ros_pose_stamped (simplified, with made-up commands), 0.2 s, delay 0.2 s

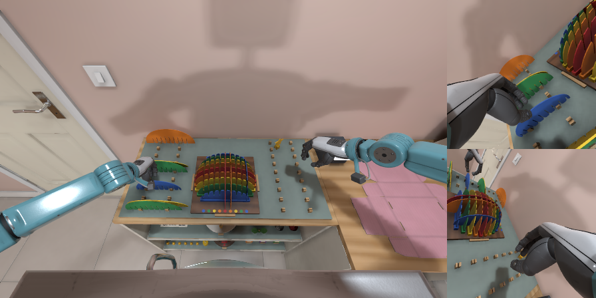R 449 -298 215, 11 9 -99, 77 62 14, 20, tips 15 30 124, 21 64 125, 4 64 125. L 437 271 118, 0 0 -100, -100 2 0, 14, tips 15 -32 124, 21 -61 125, 4 -61 125. Base. Head 0 52. Camera 99 0 726, 62 0 -79, 0 -100 0
right_pose: {position: {x: 0.4490, y: -0.2978, z: 0.2152}, orientation: {x: 0.428, y: 0.901, z: 0.066, w: 0.030}}
right_gripper: {position: 0.0196}
right_thumb: {thumb_x: 0.0151, thumb_y: 0.0297, thumb_z: 0.1243}
right_index: {index_x: 0.0214, index_y: 0.0643, index_z: 0.1254}
right_middle: {middle_x: 0.0039, middle_y: 0.0644, middle_z: 0.1255}
left_pose: {position: {x: 0.4367, y: 0.2712, z: 0.1178}, orientation: {x: -0.702, y: 0.712, z: -0.001, w: 0.002}}
left_gripper: {position: 0.0140}
left_thumb: {thumb_x: 0.0152, thumb_y: -0.0321, thumb_z: 0.1243}
left_index: {index_x: 0.0212, index_y: -0.0612, index_z: 0.1252}
left_middle: {middle_x: 0.0045, middle_y: -0.0611, middle_z: 0.1254}
base: {forward: 0.0000, left: 0.0000, turn_left: 0.000}
head: {pan: -0.001, tilt: 0.908}

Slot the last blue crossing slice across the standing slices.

right_pose: {position: {x: 0.4492, y: -0.2977, z: 0.2151}, orientation: {x: 0.428, y: 0.901, z: 0.065, w: 0.030}}
right_gripper: {position: 0.0197}
right_thumb: {thumb_x: 0.0147, thumb_y: 0.0295, thumb_z: 0.1243}
right_index: {index_x: 0.0215, index_y: 0.0643, index_z: 0.1254}
right_middle: {middle_x: 0.0039, middle_y: 0.0640, middle_z: 0.1254}
left_pose: {position: {x: 0.4365, y: 0.2706, z: 0.0923}, orientation: {x: -0.705, y: 0.709, z: 0.002, w: -0.002}}
left_gripper: {position: 0.0004}
left_thumb: {thumb_x: 0.0153, thumb_y: -0.0394, thumb_z: 0.1243}
left_index: {index_x: 0.0212, index_y: -0.0545, index_z: 0.1252}
left_middle: {middle_x: 0.0045, middle_y: -0.0529, middle_z: 0.1254}
head: {pan: -0.003, tilt: 0.907}
